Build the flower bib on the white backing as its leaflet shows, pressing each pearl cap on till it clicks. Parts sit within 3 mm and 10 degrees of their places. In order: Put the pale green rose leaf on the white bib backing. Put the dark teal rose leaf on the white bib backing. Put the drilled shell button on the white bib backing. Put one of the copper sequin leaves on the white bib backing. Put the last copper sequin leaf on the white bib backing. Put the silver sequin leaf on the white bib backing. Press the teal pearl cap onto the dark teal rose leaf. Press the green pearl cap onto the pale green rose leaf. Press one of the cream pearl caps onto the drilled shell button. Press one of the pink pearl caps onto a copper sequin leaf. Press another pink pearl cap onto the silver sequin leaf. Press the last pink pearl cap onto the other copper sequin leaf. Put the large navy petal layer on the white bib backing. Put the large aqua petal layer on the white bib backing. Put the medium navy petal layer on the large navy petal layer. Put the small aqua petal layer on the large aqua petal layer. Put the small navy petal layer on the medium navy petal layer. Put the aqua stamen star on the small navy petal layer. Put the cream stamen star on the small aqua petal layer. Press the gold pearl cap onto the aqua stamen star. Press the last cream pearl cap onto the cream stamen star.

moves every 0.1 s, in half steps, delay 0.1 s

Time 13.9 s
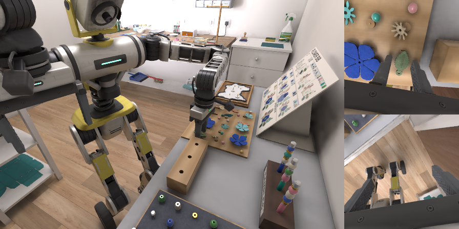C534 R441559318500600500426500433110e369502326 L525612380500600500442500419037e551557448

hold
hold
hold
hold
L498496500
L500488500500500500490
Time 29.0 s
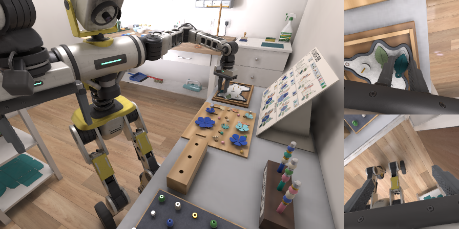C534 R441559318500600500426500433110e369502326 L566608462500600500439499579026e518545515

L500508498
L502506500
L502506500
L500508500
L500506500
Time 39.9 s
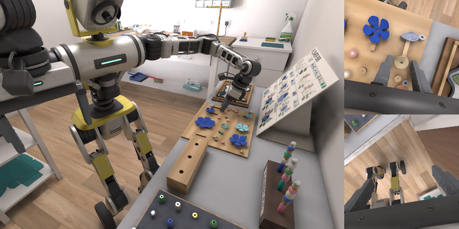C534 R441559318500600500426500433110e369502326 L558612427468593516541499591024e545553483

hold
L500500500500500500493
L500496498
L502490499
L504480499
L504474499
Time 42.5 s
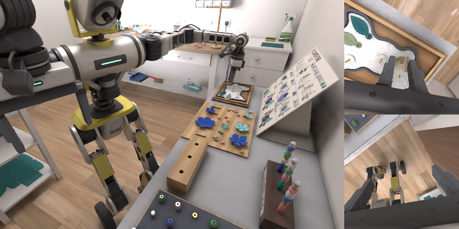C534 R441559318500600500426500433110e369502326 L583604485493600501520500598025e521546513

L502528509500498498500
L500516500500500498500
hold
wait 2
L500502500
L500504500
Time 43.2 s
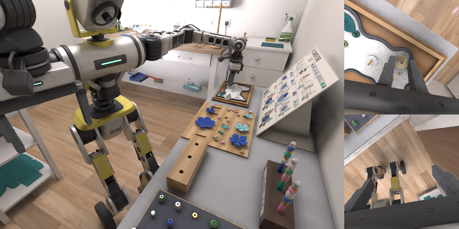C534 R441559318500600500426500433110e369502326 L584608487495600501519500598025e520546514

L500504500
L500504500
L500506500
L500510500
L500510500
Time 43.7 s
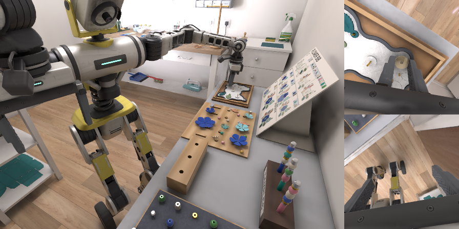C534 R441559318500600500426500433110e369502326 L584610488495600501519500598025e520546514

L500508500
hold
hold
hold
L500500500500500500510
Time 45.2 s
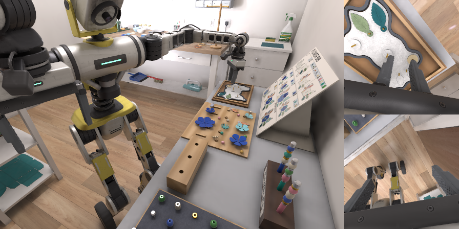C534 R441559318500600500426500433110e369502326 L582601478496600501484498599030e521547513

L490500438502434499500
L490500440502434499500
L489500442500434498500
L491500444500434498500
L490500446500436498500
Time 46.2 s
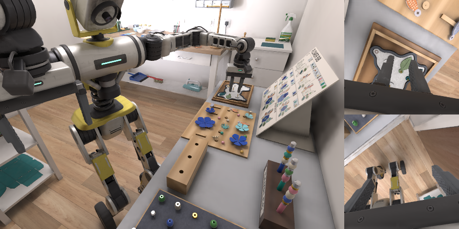C534 R441559318500600500426500433110e369502326 L577601448498600500403498522030e532548503

L490500440500434498500
L490502438500436498500
L490502436500438498500
Re498500500 L490506440500444500500e526500461
L490514446500452500500
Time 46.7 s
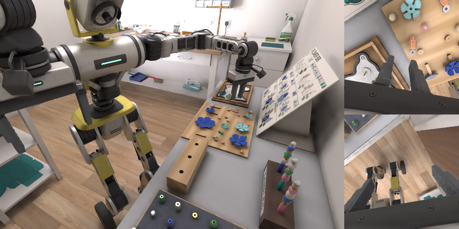C534 R441559318500600500426500433110e369502326 L574601429500600500410500457030e539550494

L493520461500464500500
L496528483500480500500
L499522494499492498500
L500510498
L500502500500500500500
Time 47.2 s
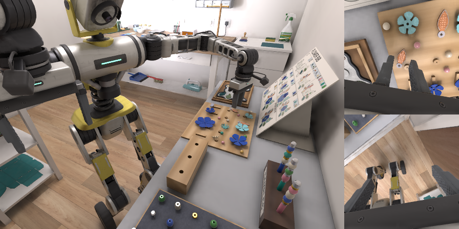C534 R441559318500600500426500433110e369502326 L572607422501600500422500438030e543550488

hold
hold
L500512502
L500524502500500502500
L500526500
L500522500
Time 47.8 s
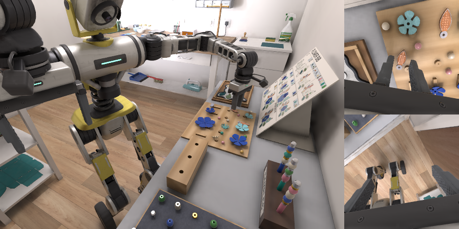C534 R441559318500600500426500433110e369502326 L572609422500600500422500438030e543551488

L498518500
L500512500
hold
hold
L500500500500500500483
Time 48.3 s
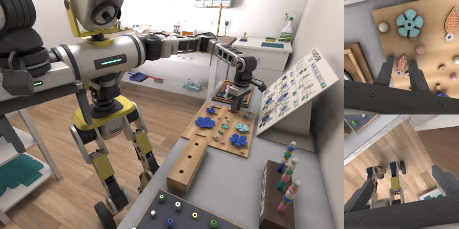C534 R441559318500600500426500433110e369502326 L572613422499600500422500438030e543551488

hold
hold
hold
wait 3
L500496500
L500488500500500500490
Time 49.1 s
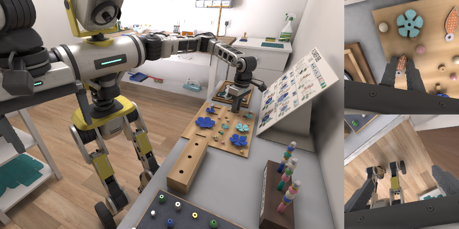C534 R441559318500600500426500433110e369502326 L572613422499600500422500438019e543551488

L500478500
L500472500
L500474500
L500480500
L500488500
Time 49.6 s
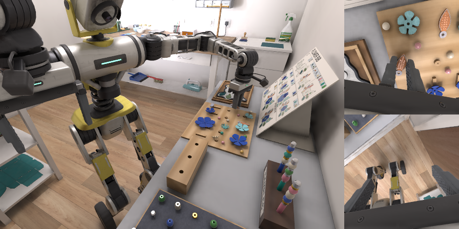C534 R441559318500600500426500433110e369502326 L572607422500600500422500438019e543551488

hold
hold
hold
L505482515500488500500
L511466533500472500500
L519472560500454500500
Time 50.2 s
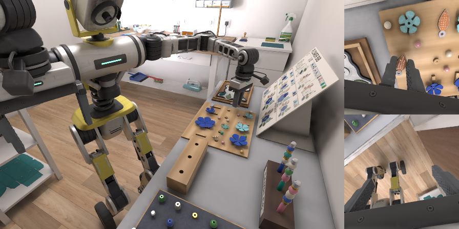C534 R441559318500600500426500433110e369502326 L573605424499600500424500435019e542550489

L524488580500442500500
L527496585500436500500
L526500580502434500500
L524500573502434500500
L524500571500434500500
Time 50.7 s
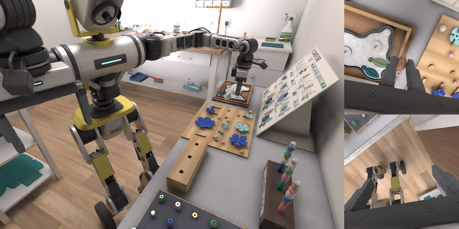C534 R441559318500600500426500433110e369502326 L579601444499600500469500405019e535548500

L524500571500436500500
L522500571502436499500
L523500569502434499500e481500520
L523500569500434500500e483504519
L524500573500434500500
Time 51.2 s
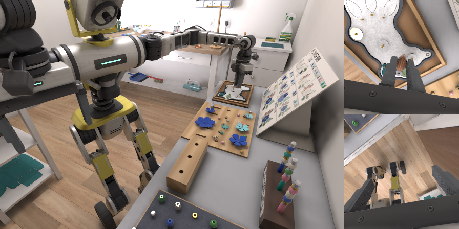C534 R441559318500600500426500433110e369502326 L585601463500600500531500405019e528547507

L523500575500436500500
L525502578500438500500
L527506578500440500500
L523518567500448498500
L516528553502460499500
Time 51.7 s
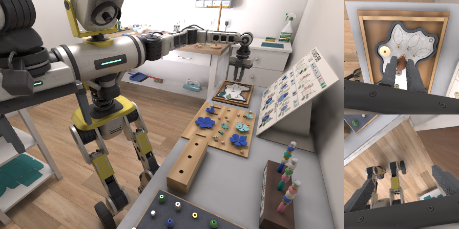C534 R441559318500600500426500433110e369502326 L592601484500600499580500440019e525547510

L509532531502476500500
L504530509500490500500
L500518500500496500500
hold
hold
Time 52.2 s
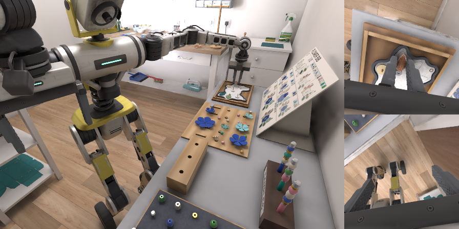C534 R441559318500600500426500433110e369502326 L595608492500600500591500459019e525547510

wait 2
L498502500
L498504500
L498504500
L500504500
L500506500
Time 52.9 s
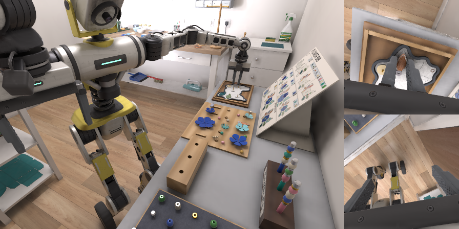C534 R441559318500600500426500433110e369502326 L594609492500600500591500459019e525547510

L500510500
L500510500
L500510500
hold
hold
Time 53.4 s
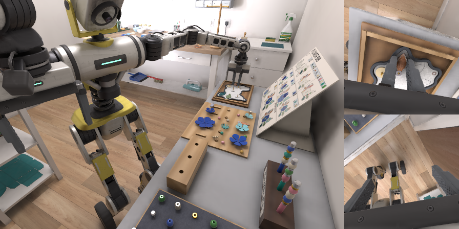C534 R441559318500600500426500433110e369502326 L594611492500600500591500459019e525547510

hold
L500500500500500500510
L500500500500500500505
hold
hold
L500490500
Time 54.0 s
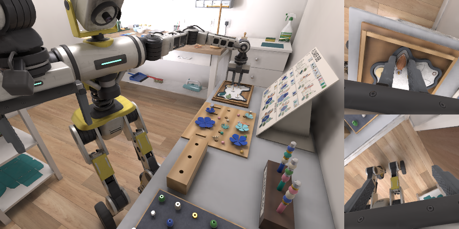C534 R441559318500600500426500433110e369502326 L594611492500600500591500459024e525547510

L500468500
L496454481500502500534e497504503
L489452450e502508500
L483464422500504500500
L479482407500504500500
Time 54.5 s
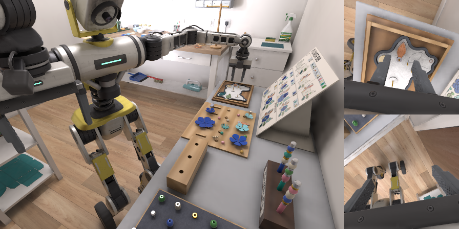C534 R441559318500600500426500433110e369502326 L593603487500600500591500458056e525547510

L476496400500504500500
L477500398500504500500
L477502398500504500500
L477502398500504502500
L477500398500506502500
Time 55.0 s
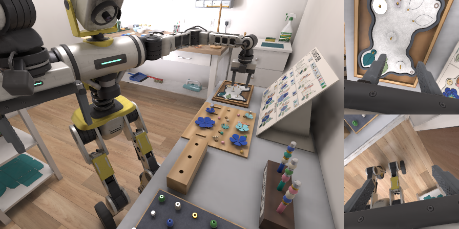C534 R441559318500600500426500433110e369502326 L588601462501600500589499455058e531548505

L477500398500506500500
L477500398498504500500
L477500398498504500500
L477500398500506500500
L477500398e536502433
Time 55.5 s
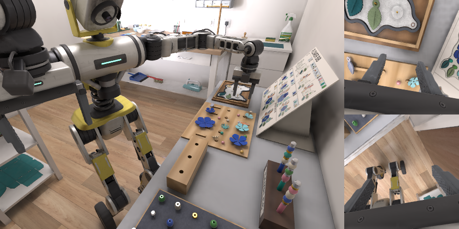C534 R441559318500600500426500433110e369502326 L580601431501600500587500451058e541549492

L478500400500504500500e533496428
L480500403e528498424
L481506415498504500500e520508435
L484516430e515506444
L488524454e510506459
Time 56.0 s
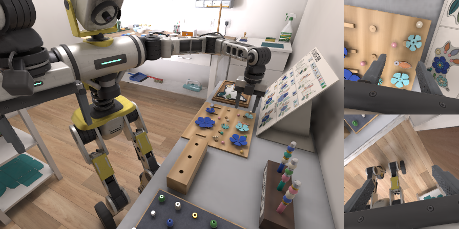C534 R441559318500600500426500433110e369502326 L574601404501600500585500447058e549550472

L497526479
L499522496
L500510500500502500500
L500502500
hold
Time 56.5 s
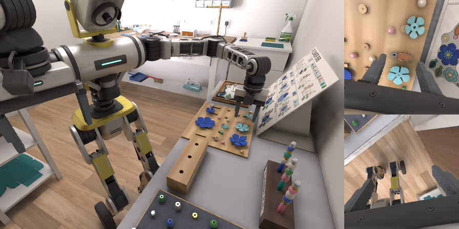C534 R441559318500600500426500433110e369503326 L573607398501600500584499446058e550552467

hold
L502512500500498502500
L502524500
L500526500
L500522500
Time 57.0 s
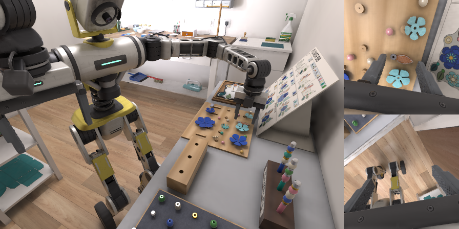C534 R441559318500600500426500433110e369503326 L573610398500600500585500447058e550553466

L500516500
L500512500
hold
L500502500
L500500500500500500485
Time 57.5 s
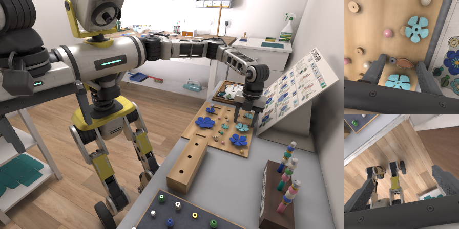C534 R441559318500600500426500433110e369503326 L573613398500600500585500447058e550554466

hold
hold
hold
hold
L500496500500500500495
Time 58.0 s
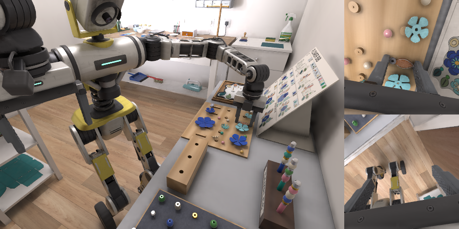C534 R441559318500600500426500433110e369503326 L573613398500600500585500447046e550554466

L500490500
L500480500
L500472500
L500472500
L500478500
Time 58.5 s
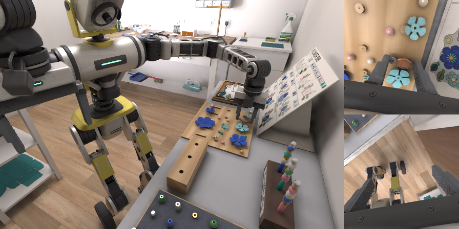C534 R441559318500600500426500433110e369503326 L573609398500600500585500447046e550553466

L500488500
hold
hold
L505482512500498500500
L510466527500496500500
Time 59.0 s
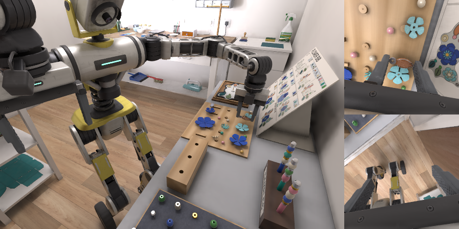C534 R441559318500600500426500433110e369503326 L573606398500600500585500447046e550552466

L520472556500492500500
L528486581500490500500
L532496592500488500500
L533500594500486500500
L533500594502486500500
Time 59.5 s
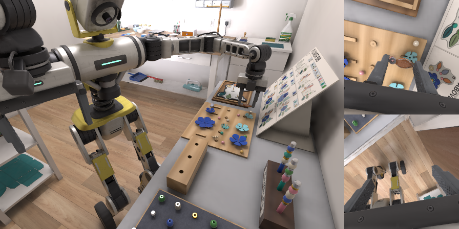C534 R441559318500600500426500433110e369503326 L580601417500600500589500455047e547550479

L535500595502486500500
L536500593500484500500
L534500592500484500500
L533500594500484500500
L533502594500484500500
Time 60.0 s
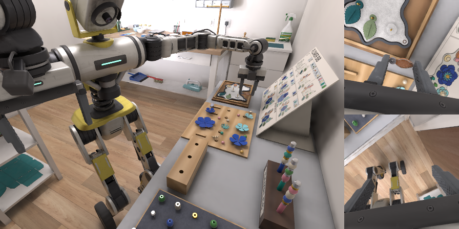C534 R441559318500600500426500433110e369503326 L590601443499600500595500468046e540550493

L534500592500486500500
L534500592500486498500
L532504590502488499500
L530508581502490500500
L524518563500492500500
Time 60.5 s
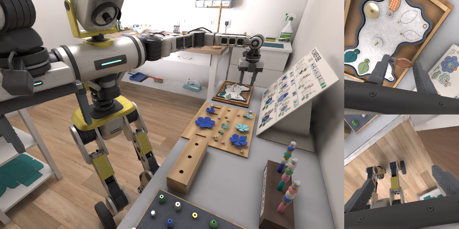C534 R441559318500600500426500433110e369503326 L599601469499600500598501481046e534549501

L516528545500494498500
L509530525500496498500
L502526509
L500516500
hold
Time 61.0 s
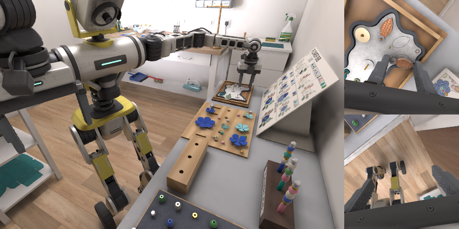C534 R441559318500600500426500433110e369503326 L602608477500600500599500485046e534549502

hold
L500500500
hold
L498502500
L499504498
L498504500
L500504500
L500506500
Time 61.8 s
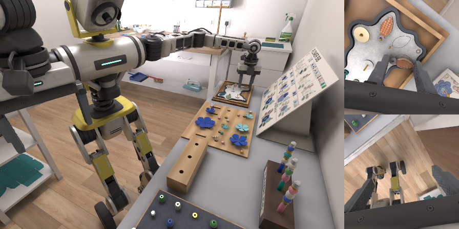C534 R441559318500600500426500433110e369503326 L601609477500600500599500485046e534549502

L500508500
L500508500
L500506500
L500504500
hold
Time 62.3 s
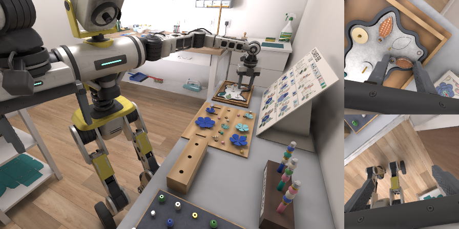C534 R441559318500600500426500433110e369503326 L601611477500600500599500485046e534549501

hold
L500500500500500500510
L500500500500500500505
hold
hold
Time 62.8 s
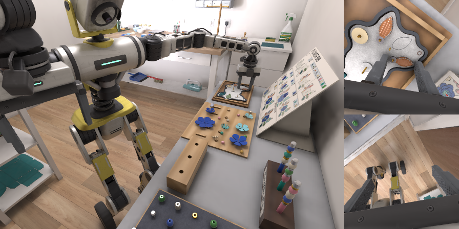C534 R441559318500600500426500433110e369503326 L601611477500600500599500485051e534549501

L500496500
L500476500500502500500
L495458495498508500503
L469454476497526495500
L442460458496546493500
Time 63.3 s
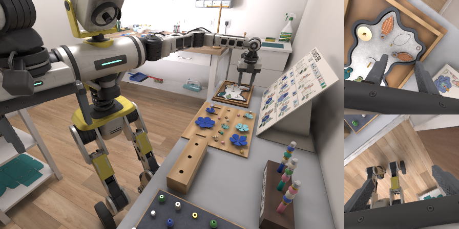C534 R441559318500600500426500433110e369503326 L600605476501600499598499480054e533549502

L428474450494558490500
L423492445495562488500e455496541
L423500445495564486500e459502535
L427500446495566486500e463502528
L430502449497566485500e465500525
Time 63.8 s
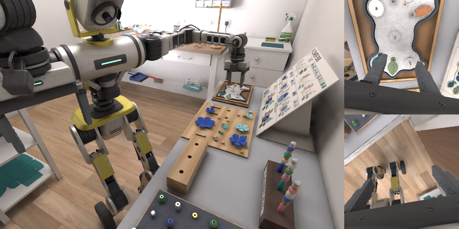C534 R441559318500600500426500433110e369502326 L580600462510599492571487431054e522547513

L430502449499564485500
L428500448500562484500
L428500448500562482500
L427500446502560482500
L427500446502556482500e493506503
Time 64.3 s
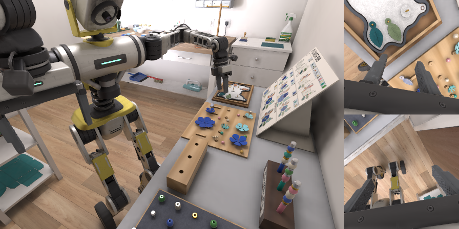C534 R441559318500600500426500433110e369502326 L561600447519597483516480403054e513546518

L436506450502546484500
L450512457503534488500
L472522473501520494500
L492524484500510498500
L497516493
